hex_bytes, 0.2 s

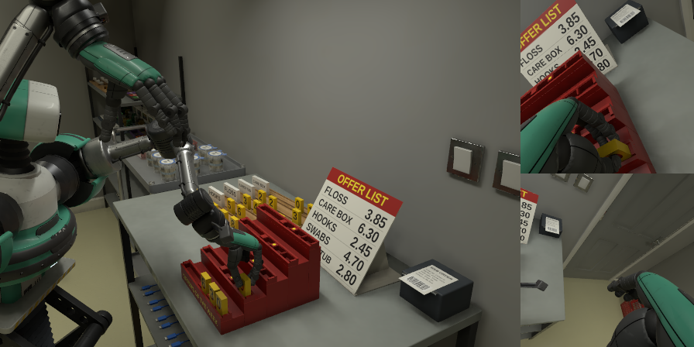R -174 161 621, 0 100 0, 99 0 -11, 96, tips 15 -12 123, 21 106 124, 4 106 125, -13 107 122, -28 104 102. L -41 552 836, 1 100 -3, -85 -1 -53, 13, tips 14 -31 125, 24 -58 127, 6 -59 125, -10 -43 56, -22 -42 51. Base. Camera 660, 0 34 94, 100 1 0

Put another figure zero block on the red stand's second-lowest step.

8008008008008008000008008008008008008008008008008008008008008008008028007C3800800800CFF7FD82B8018007D38018007D3801800800800800800800800800800
